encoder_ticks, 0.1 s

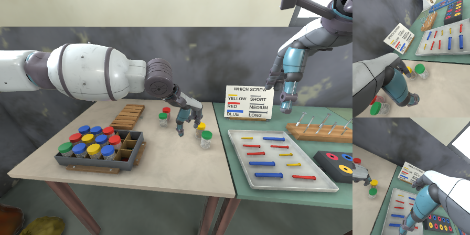R joints 138 47 -72 121 75 -98 70, 670 -116 306, 0 0 -100, 100 0 0, 119, tips 21 -14 152, 30 130 154, 6 130 155. L joints -37 125 75 120 75 -54 41, 704 125 106, -1 0 -100, -85 52 1, 39, tips 21 -17 153, 21 -99 155, 8 -54 93. Torso joints 286. Camera 261 29 455, 79 27 -55, 32 -95 0
3622,2582,1224,3421,2905,937,2846,119,21,-14,152,30,130,154,6,130,155,1623,3474,2898,3414,2900,1432,2514,39,21,-17,153,21,-99,155,8,-54,93,286

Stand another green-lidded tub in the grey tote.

3621,2582,1224,3421,2905,938,2846,119,21,-14,152,30,130,154,6,130,155,1603,3547,2911,3375,2876,1431,2558,40,22,-17,153,21,-99,155,8,-55,93,286
